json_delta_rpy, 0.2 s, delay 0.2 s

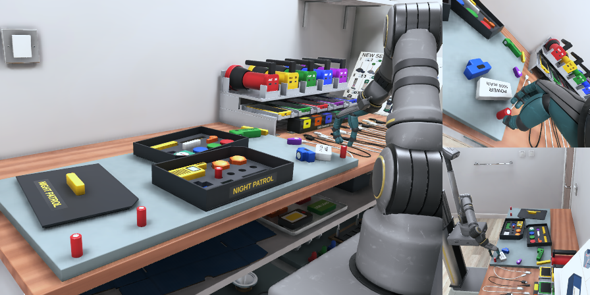R 396 -390 70, 0 0 -100, 98 -19 0, 25, tips 13 20 105, 18 58 105, 4 58 106. Base. Camera -148 597 360, 69 -66 -29, -68 -73 4

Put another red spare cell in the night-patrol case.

{"arm": {"position": {"x": 0.0, "y": -0.3, "z": -3.9}, "grip": 0.17, "thumb": {"thumb_x": 0.0, "thumb_y": 1.0, "thumb_z": 0.0}, "index": {"index_x": 0.0, "index_y": -1.5, "index_z": 0.0}, "middle": {"middle_x": 0.0, "middle_y": -2.7, "middle_z": 0.0}}}
